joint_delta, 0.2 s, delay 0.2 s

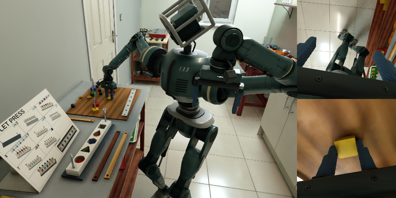R joints 65 121 -105 111 -90 51 -29, 145 -570 27, 0 1 -100, 28 -96 -1, 37. L joints 157 66 -120 104 -57 115 -111, 336 351 424, 0 0 -100, 50 -86 0, 110. Torso joints 393. Base. Camera 874 621 740, -61 -64 -47, -74 68 3

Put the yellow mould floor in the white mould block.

R502505581577482577577490 L499501499502499498500500 T501 B500500500
